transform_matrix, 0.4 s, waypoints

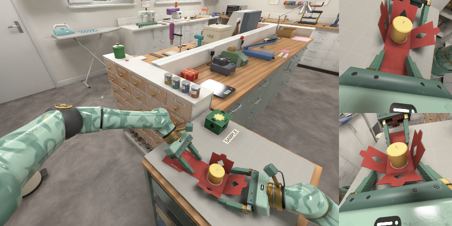R 450 -39 33, 9 89 -44, 100 -10 1, 110. L 483 81 34, -13 -74 -66, -98 18 0, 56. Base. Camera 143 34 537, 72 32 -62, 40 -91 0
right matrix: 0.034 0.995 0.090 0.450 0.437 -0.096 0.894 -0.039 0.899 0.010 -0.439 0.033; gripper: 0.110
left matrix: -0.115 -0.984 -0.134 0.483 -0.648 0.177 -0.741 0.081 0.753 0.001 -0.659 0.034; gripper: 0.056
base: 0.000 0.000 0.000

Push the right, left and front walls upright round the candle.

right matrix: 0.070 0.985 0.160 0.461 0.429 -0.174 0.886 -0.024 0.901 0.006 -0.435 0.041; gripper: 0.094
left matrix: -0.111 -0.984 -0.138 0.482 -0.661 0.177 -0.729 0.083 0.742 0.011 -0.670 0.025
